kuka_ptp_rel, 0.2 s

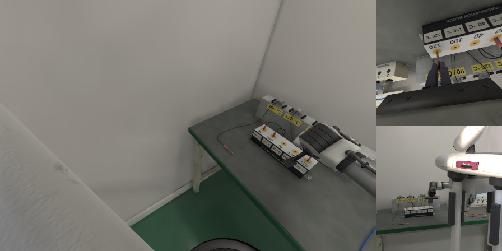R joints 73 98 -90 124 56 -76 80, 767 -133 121, 61 -26 -75, 39 92 0, 7. Torso joints 581. Base. Camera 238 46 577, 60 41 -69, 56 -83 0

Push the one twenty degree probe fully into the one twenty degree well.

GRIP(0.0)
